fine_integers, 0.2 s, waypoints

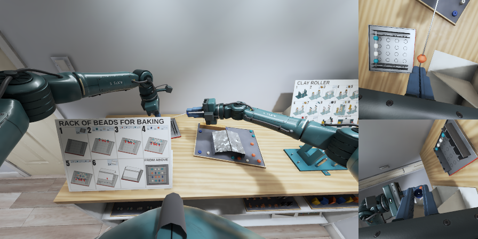R 592 -74 198, 34 90 -28, -14 -25 -96, 17. L 582 71 170, 2 -21 -98, -100 -7 0, 1. Base. Camera 114 -4 572, 76 -3 -65, -4 -100 0
59183,-7354,19791,-18251,3791,-2246,1706,58243,7091,16991,21852,-20452,2325,85,0,0,0

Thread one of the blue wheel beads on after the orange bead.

59211,-6758,19652,-18250,3805,-2256,1338,58239,7094,17021,21851,-20451,2327,0,-1,2,-3
